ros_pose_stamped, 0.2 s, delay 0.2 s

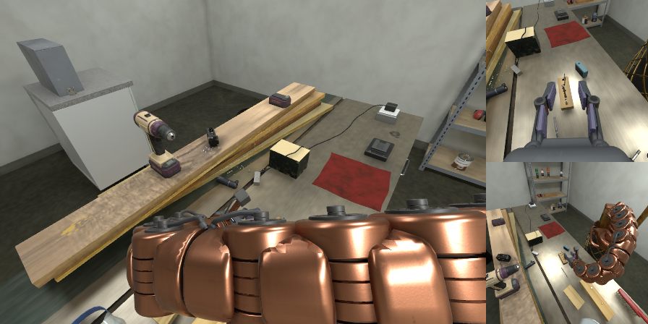R 375 -381 151, -74 -47 -48, -51 86 -5, 40. Camera 443 -44 624, -6 -77 -64, -99 10 -2
pose: {position: {x: 0.3750, y: -0.3813, z: 0.1515}, orientation: {x: 0.218, y: -0.831, z: 0.155, w: 0.487}}
gripper: {position: 0.0403}

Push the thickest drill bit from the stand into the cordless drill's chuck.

pose: {position: {x: 0.3801, y: -0.3881, z: 0.1076}, orientation: {x: 0.248, y: -0.777, z: 0.174, w: 0.553}}
